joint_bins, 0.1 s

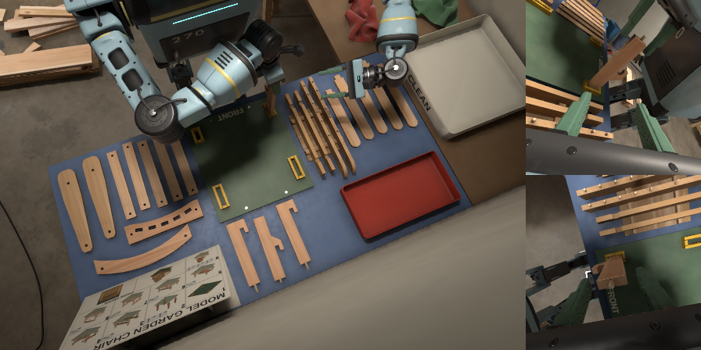R joints 107 -5 -83 108 -95 90 22, 287 134 207, 0 17 -99, 100 0 0, 61. L joints 64 77 -61 103 -33 82 -73, 334 291 165, -36 -87 -35, -87 17 46, 60. Torso joints 450. Base. Camera 782 -126 1112, -25 13 -96, 38 93 3

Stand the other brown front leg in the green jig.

131 130 133 129 133 131 128 142 128 128 128 128 128 128 128 139 128 128 128 128
